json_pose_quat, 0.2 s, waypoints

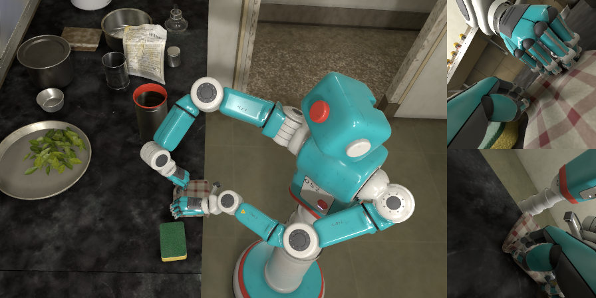R 279 -323 19, 13 -13 -98, -69 70 -18, 0, tips 10 29 80, 15 37 83, 3 36 82, -9 32 80, -18 33 72. L 333 -264 20, 32 -41 -85, -60 60 -52, 0, tips 12 -33 79, 14 -41 83, 3 -37 82, -8 -34 80, -18 -35 73. Camera 657 142 1004, -46 -38 -80, -70 71 7
{"right": {"position": [0.279, -0.323, 0.019], "rotation": [0.035, -0.380, 0.920, -0.086], "gripper": 0.000, "thumb": [0.010, 0.029, 0.080], "index": [0.015, 0.037, 0.083], "middle": [0.003, 0.036, 0.082], "ring": [-0.009, 0.032, 0.080], "little": [-0.018, 0.033, 0.072]}, "left": {"position": [0.333, -0.264, 0.020], "rotation": [0.076, -0.359, 0.892, -0.263], "gripper": 0.000, "thumb": [0.012, -0.033, 0.079], "index": [0.014, -0.041, 0.083], "middle": [0.003, -0.037, 0.082], "ring": [-0.008, -0.034, 0.080], "little": [-0.018, -0.035, 0.073]}}

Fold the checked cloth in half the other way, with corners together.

{"right": {"position": [0.284, -0.328, 0.018], "rotation": [0.024, -0.381, 0.922, -0.066], "gripper": 0.012, "thumb": [0.010, 0.019, 0.082], "index": [0.014, 0.043, 0.083], "middle": [0.003, 0.043, 0.082], "ring": [-0.009, 0.042, 0.080], "little": [-0.019, 0.045, 0.072]}, "left": {"position": [0.336, -0.265, 0.023], "rotation": [0.078, -0.358, 0.889, -0.275], "gripper": 0.014, "thumb": [0.010, -0.018, 0.082], "index": [0.014, -0.044, 0.082], "middle": [0.003, -0.044, 0.082], "ring": [-0.008, -0.041, 0.080], "little": [-0.019, -0.045, 0.073]}}
